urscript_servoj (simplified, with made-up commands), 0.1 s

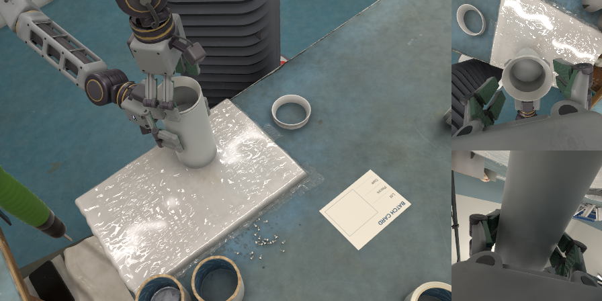R joints 59 48 -85 104 -148 -15 -147, 596 27 112, 41 91 1, -91 41 1, 89. L joints 104 21 -95 83 103 -92 -36, 593 20 206, -1 1 -100, 99 -13 -1, 99. Torso joints 243. Camera 1044 241 742, -52 -18 -84, -14 98 -12
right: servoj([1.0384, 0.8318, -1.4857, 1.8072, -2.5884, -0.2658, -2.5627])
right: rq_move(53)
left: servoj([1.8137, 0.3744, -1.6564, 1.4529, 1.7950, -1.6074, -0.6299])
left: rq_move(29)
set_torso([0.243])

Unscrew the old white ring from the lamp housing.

right: servoj([1.0412, 0.8334, -1.4858, 1.8103, -2.5877, -0.2636, -2.5606])
right: rq_move(75)
left: servoj([1.8067, 0.3793, -1.6432, 1.4575, 1.7894, -1.6105, -0.9933])
set_torso([0.241])
